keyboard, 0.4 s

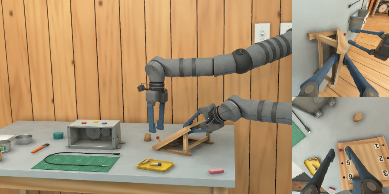R 31 440 1684, -3 100 2, 58 1 82, 40. L 159 435 1646, -62 45 64, -38 -89 26, 2. Camera 535, -1 18 98, 100 3 0

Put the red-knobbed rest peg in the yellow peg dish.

R> d3 f18 s3 q1 x8 L> x2
